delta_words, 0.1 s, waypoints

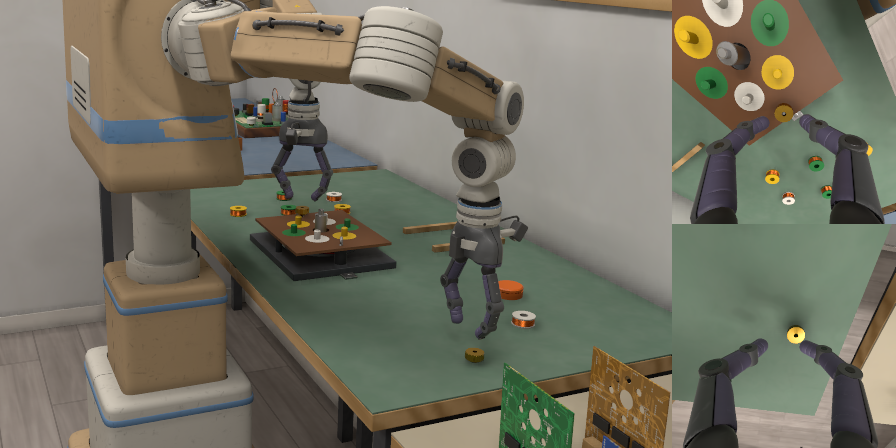R 201 490 1140, -1 100 2, 49 2 -87, 37, tips 0 -27 146, 0 26 147. L -52 448 1651, 0 100 0, -98 0 21, 35, tips 0 26 146, 0 -25 147. Base. Camera 543, 1 30 96, 100 -3 0

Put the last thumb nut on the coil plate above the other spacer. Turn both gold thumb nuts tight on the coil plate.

R right 9 down 7 near 17 tipnear 1 cw 1 close 1t500500500i500499500 L right 0 tipaway 0 open 1i500499501 B500501500
